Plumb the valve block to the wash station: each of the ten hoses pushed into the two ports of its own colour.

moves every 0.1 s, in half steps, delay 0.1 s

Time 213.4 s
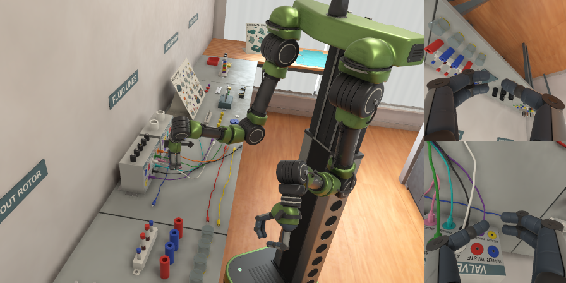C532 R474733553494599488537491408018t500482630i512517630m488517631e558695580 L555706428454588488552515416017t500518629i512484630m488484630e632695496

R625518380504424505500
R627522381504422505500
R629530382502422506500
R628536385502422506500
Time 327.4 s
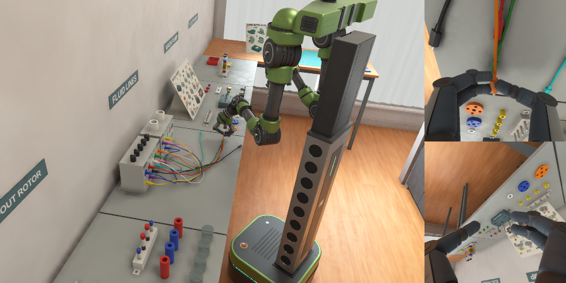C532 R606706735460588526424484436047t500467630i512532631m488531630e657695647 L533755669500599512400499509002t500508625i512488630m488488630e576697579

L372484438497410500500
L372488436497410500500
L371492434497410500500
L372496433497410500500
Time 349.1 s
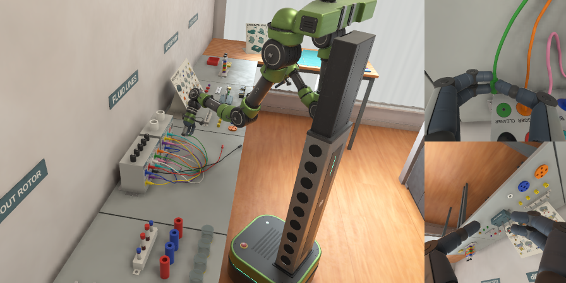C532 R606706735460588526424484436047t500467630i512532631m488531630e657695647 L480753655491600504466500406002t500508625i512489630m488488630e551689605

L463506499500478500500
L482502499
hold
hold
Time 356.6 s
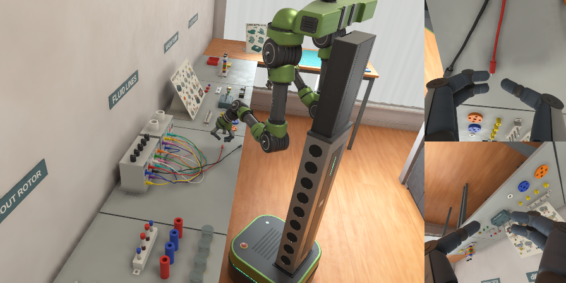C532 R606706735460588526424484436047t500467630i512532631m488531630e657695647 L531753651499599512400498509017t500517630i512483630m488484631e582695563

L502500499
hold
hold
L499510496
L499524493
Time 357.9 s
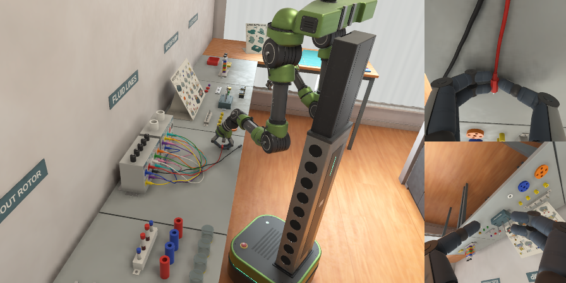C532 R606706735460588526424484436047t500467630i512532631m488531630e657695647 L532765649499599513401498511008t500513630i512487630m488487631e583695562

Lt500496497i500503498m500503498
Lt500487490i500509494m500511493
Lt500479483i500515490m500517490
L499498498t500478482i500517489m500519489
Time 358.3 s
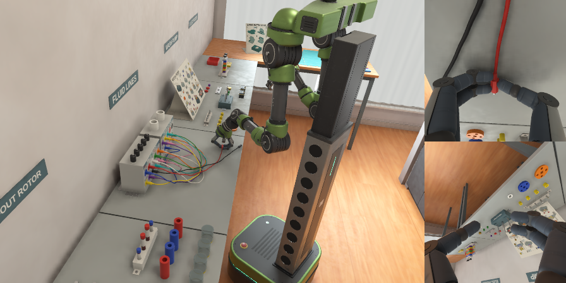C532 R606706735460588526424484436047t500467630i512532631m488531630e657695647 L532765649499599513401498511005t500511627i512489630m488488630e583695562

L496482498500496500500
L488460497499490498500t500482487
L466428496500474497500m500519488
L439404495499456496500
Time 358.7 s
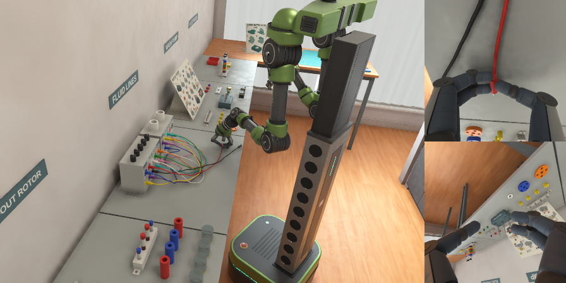C532 R606706735460588526424484436047t500467630i512532631m488531630e657695647 L531762649499599512400498508002t500508625i512488630m488488630e583695562

L411396491499438493500
L392404489499424493500
L382422487500416490500
L376442486501410492500
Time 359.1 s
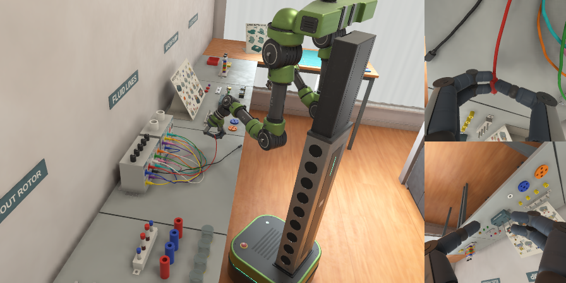C532 R606706735460588526424484436047t500467630i512532631m488531630e657695647 L517747648499599513403502476002t500508625i512488630m488488630e580696570

L375458484503408490500
L375470482504408492500
L377480480504408492500
L381488479505410493500
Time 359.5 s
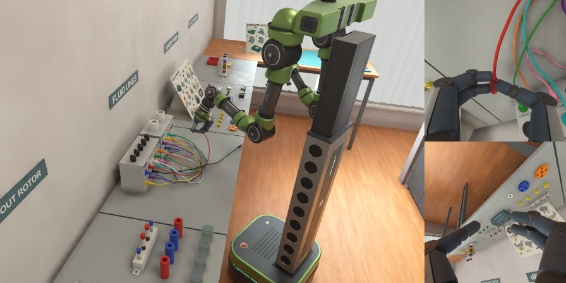C532 R606706735460588526424484436047t500467630i512532631m488531630e657695647 L498741646498599514426508433002t500508625i512488630m488488630e570696584

L387494483506414495500
L396498488506420495500
L411500494505436496500
L429500498503454498500
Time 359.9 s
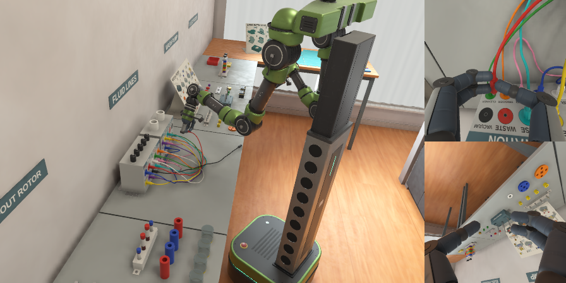C532 R606706735460588526424484436047t500467630i512532631m488531630e657695647 L480740644495599516464513408002t500508625i512488630m488488630e556693595

L454498500
hold
hold
L499498498
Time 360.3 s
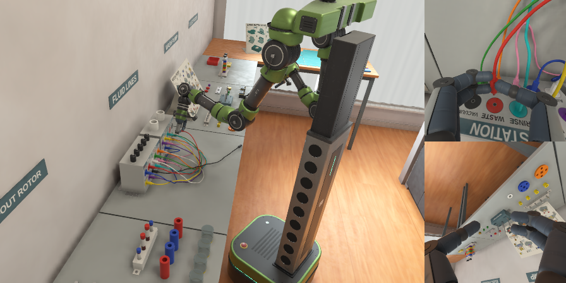C532 R606706735460588526424484436047t500467630i512532631m488531630e657695647 L472740644494599516478514403002t500508625i512488630m488488630e548690599

hold
hold
L484500500
L470500501
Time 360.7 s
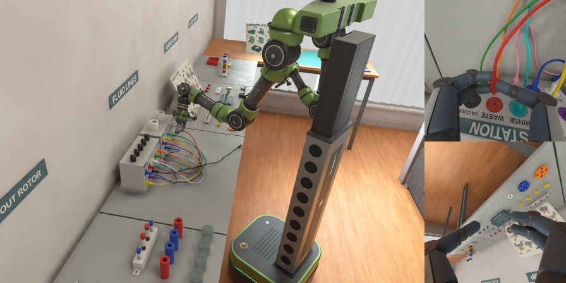C532 R606706735460588526424484436047t500467630i512532631m488531630e657695647 L472740644493599516479514403002t500508625i512488630m488488630e548689599

L463498501
L463498501
L470498501
L474498503500498500500
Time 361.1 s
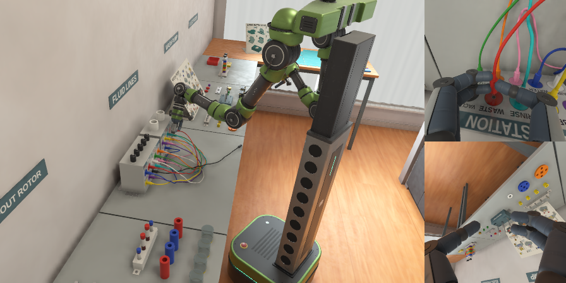C532 R606706735460588526424484436047t500467630i512532631m488531630e657695647 L466740644494599516479514403002t500508625i512488630m488488630e544688601

L474498503499498498500
L470496504500498497500
L463496504500498497500
L458496505500498497500
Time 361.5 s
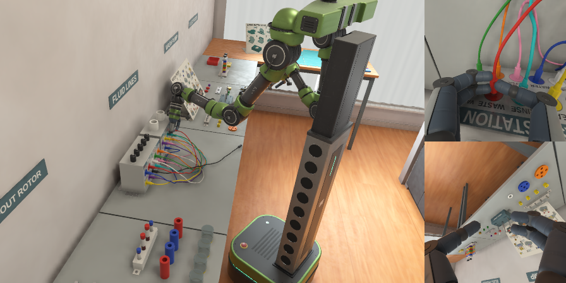C532 R607706735460588526424484437047t500467630i512532631m488531630e657695647 L464740645495599515479514403002t500508625i512488630m488488630e540686603

L460496504
L470496504500498500500
L478496502
L490496500501498504500
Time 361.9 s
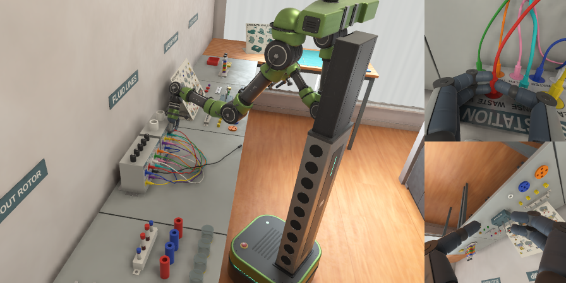C532 R607706735460588526424484436047t500467630i512532631m488531630e657695647 L463740645497599515480514403002t500507625i512488630m488488630e537684604

L497496500502500506500
L504496499
hold
L503496498501500502500
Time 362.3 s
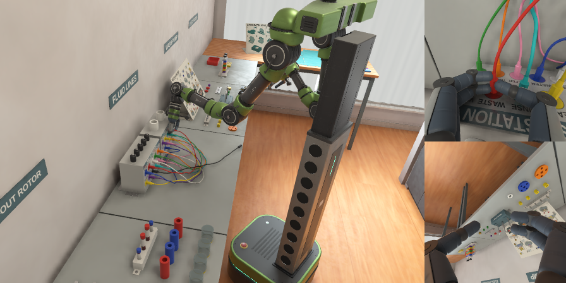C532 R606706735460588526424484436047t500467630i512532631m488531630e657695647 L463740645494599515479514403002t500508625i512488630m488488630e540685603

hold
hold
hold
hold
L504498499
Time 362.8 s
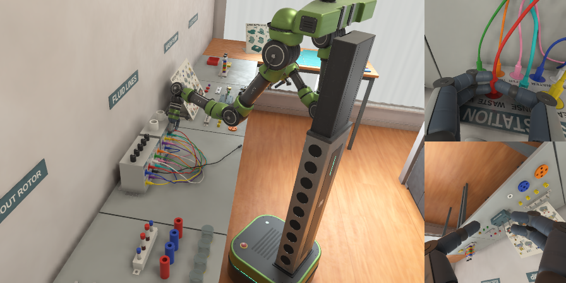C532 R606706735460588526424484436047t500467630i512532631m488531630e657695647 L463740645494599516479514403002t500508625i512488630m488488630e540686603

L506498498
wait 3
Lt500484488i500516489m500517489
Lt500494496i500508495m500509495
Lt500505502i500499499m500499499
Lt500510504i500495500m500496500
Lt500511504i500495500m500495500
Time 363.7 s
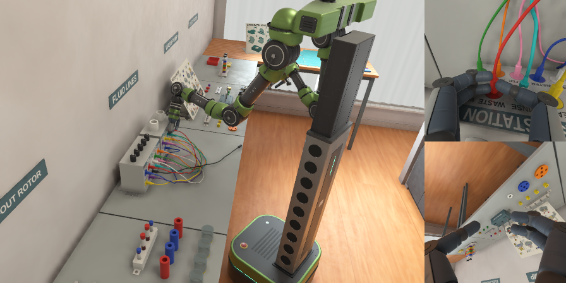C532 R606706735460588526424484436047t500467630i512532631m488531630e657695647 L463740645494599516479514403006t500510626i512488630m488487630e541686603

Lt500508503
Lt500503501m500498500
L502500499t500501501
L503492498
L508476497500502500500
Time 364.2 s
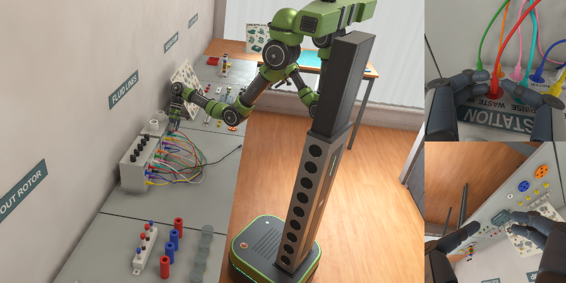C532 R606706735460588526424484436047t500467630i512532631m488531630e657695647 L464740645494599516479514403018t500518629i512483631m488483631e541686603

L519466495500510500500
L535462495498524501500
L556468496497540502500t500499500
L581476502497558502500
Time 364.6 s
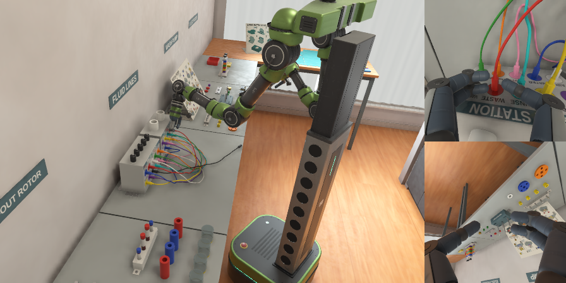C532 R606706735460588526424484436047t500467630i512532631m488531630e657695647 L466736644494599516475514404018t500518630i512483631m488483630e543687601

L603486507495570504500
L621494511495578504500
L632500515494582505500
L639504517497584505500
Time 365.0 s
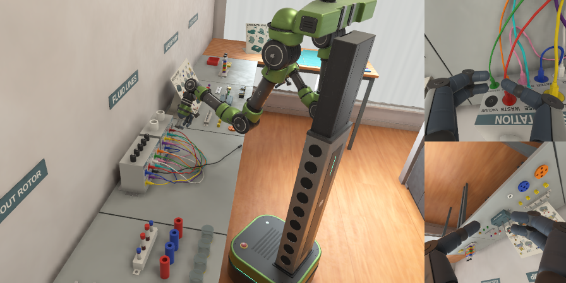C532 R606706735460588526424484436047t500467630i512532631m488531630e657695647 L480733645498599515444511418017t500518630i512483631m488483630e555692596

L642508518497584505500
L642512518498584507500
L641516516499584506500
L641520516499586506500
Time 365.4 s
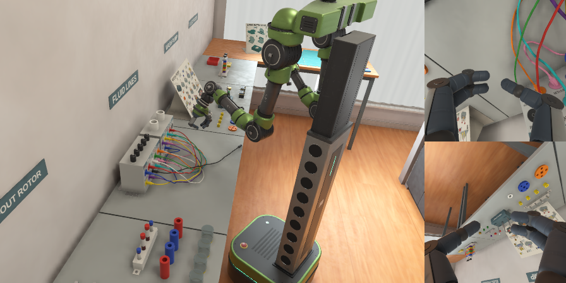C532 R606706735460588526424484436047t500467630i512532631m488531630e657695647 L502735648501599512413507451017t500517630i512483631m488483630e570696585

L641526516501586504500
L639532514502586506500
L638538513502584506500
L638546513504584505500
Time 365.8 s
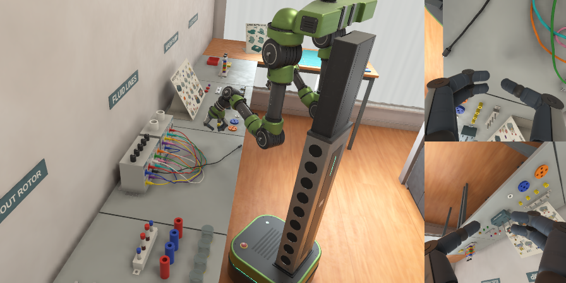C532 R606706735460588526424484436047t500467630i512532631m488531630e657695647 L523738651503599511400503495017t500517630i512483631m488483630e580696571

L632554512504582505500
L626562510505578503500
L607560509505566503500
L585554507504552502500
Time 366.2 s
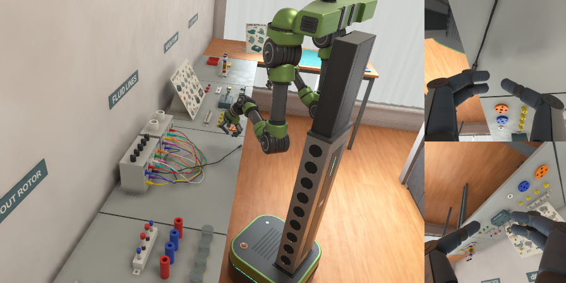C532 R606706735460588526424484436047t500467630i512532631m488531630e657695647 L544746653504599510408500539017t500517630i512483631m488483630e582695558

L557540504503534500500
L531524501
L514510502502508499500
L506504501
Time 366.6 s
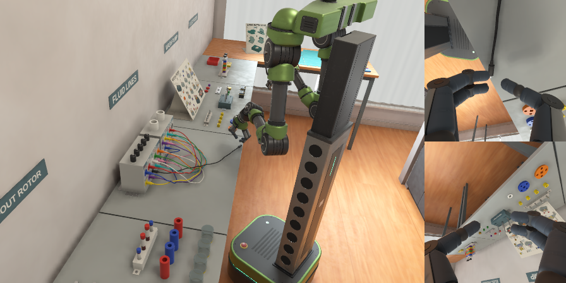C532 R606706735460588526424484436047t500467630i512532631m488531630e657695647 L555753654505599510420498559017t500517630i512483631m488483630e580693553

hold
hold
hold
L500510497
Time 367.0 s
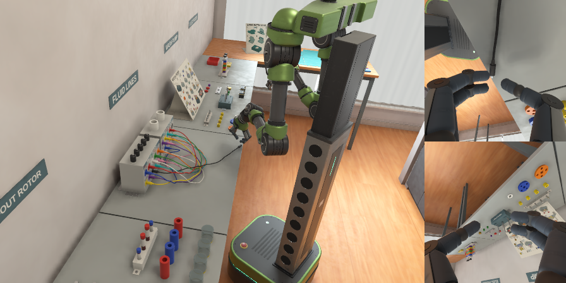C532 R606706735460588526424484436047t500467630i512532631m488531630e657695647 L556754654506599511420498560017t500517630i512483631m488483630e580693553

L502522496
L503540495
L503552495
L503554495
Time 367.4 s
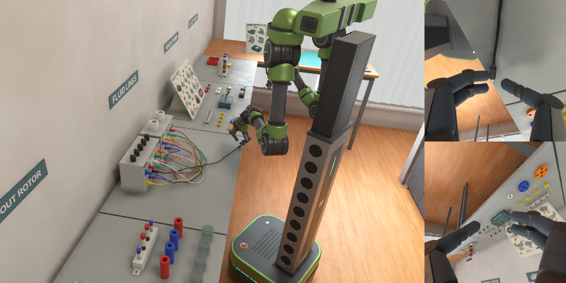C532 R606706735460588526424484436047t500467630i512532631m488531630e657695647 L556758654506599511420498560017t500517630i512483631m488483630e580693553

L502546496t500496500i500504500m500504500
L500530497t500495500i500505500m500505500
L500516497t500495500i500505500m500505500
Lt500495500i500505500m500505500
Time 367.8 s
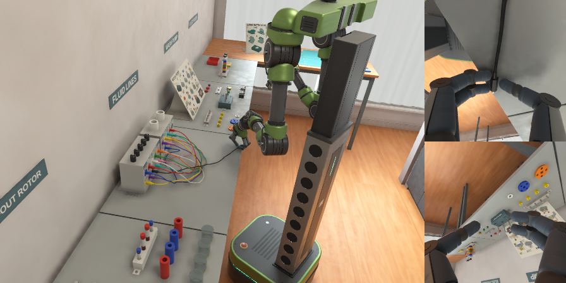C532 R606706735460588526424484436047t500467630i512532631m488531630e657695647 L556764653506599511420498560012t500515630i512486631m488485631e580693553

Lt500499500i500501500m500501500
Lt500491494i500507496m500506496
Lt500483486i500513491m500513491
Lt500477480i500518488m500518488
